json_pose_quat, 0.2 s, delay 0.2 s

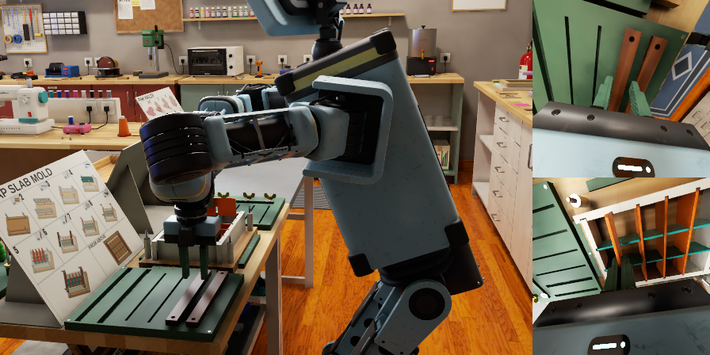R 412 -92 96, 0 0 -100, 0 100 0, 3. L 352 229 41, 0 0 -100, -100 -1 0, 30. Base. Camera -27 1306 555, 19 -95 -26, -98 -19 -2
{"right": {"position": [0.412, -0.092, 0.096], "rotation": [0.002, -0.001, 1.000, -0.002], "gripper": 0.003}, "left": {"position": [0.352, 0.229, 0.041], "rotation": [0.001, -0.709, 0.705, 0.001], "gripper": 0.030}, "base": [0.000, 0.000, 0.000]}

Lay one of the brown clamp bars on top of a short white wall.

{"right": {"position": [0.412, -0.091, 0.086], "rotation": [0.002, 0.002, 1.000, -0.002], "gripper": 0.000}}
